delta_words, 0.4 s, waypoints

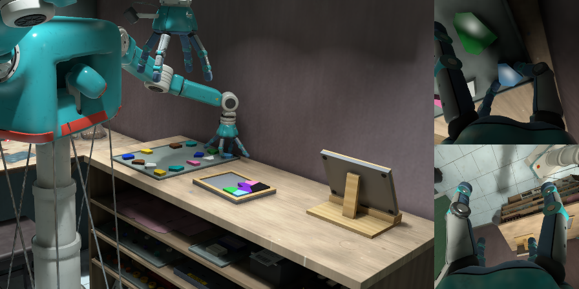R -77 172 1080, 0 100 0, 36 0 93, 126, tips 0 -73 123, 72 0 123, 0 72 123, -72 0 123. L 67 656 2102, 0 100 0, 50 0 87, 35, tips 0 24 123, 96 0 108, 0 -24 124, -95 0 110. Base. Camera 676, 1 28 96, 100 -5 0

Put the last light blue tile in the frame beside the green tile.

R right 0 L up 8 away 1 tipaway 0 close 18t500494498i497500502m500509497r501500501 B500500500
